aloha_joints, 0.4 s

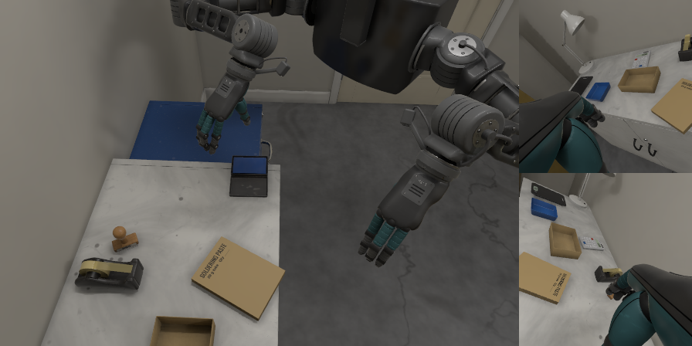R joints 93 30 -77 109 -119 95 -106, 528 -39 1156, 0 0 -100, 100 0 0, 96, tips 15 -12 123, 21 106 124, 4 106 125, -13 107 122. L joints 69 71 -43 113 72 -88 35, 526 358 1191, 0 0 -100, -100 0 0, 96, tips 15 12 123, 21 -106 124, 4 -106 125, -13 -107 122. Torso joints 369. Base. Camera 917 416 1764, -46 -42 -78, -68 73 0
[1.207, 1.238, -0.742, 1.965, 1.253, -1.540, 0.605, 1.00, 0.015, 0.012, 0.123, 0.021, -0.106, 0.124, 0.004, -0.106, 0.125, -0.013, -0.107, 0.122, 1.631, 0.525, -1.340, 1.899, -2.071, 1.650, -1.847, 1.00, 0.015, -0.012, 0.123, 0.021, 0.106, 0.124, 0.004, 0.106, 0.125, -0.013, 0.107, 0.122, 0.369, 0.000, 0.000, 0.000]

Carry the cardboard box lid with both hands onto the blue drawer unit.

[1.187, 1.232, -0.751, 1.968, 1.230, -1.515, 0.625, 0.93, 0.015, 0.001, 0.124, 0.021, -0.094, 0.125, 0.004, -0.094, 0.125, -0.013, -0.095, 0.122, 1.617, 0.520, -1.348, 1.874, -2.080, 1.622, -1.865, 0.93, 0.015, 0.000, 0.124, 0.021, 0.094, 0.125, 0.004, 0.094, 0.125, -0.013, 0.095, 0.122, 0.369, 0.000, 0.000, 0.000]
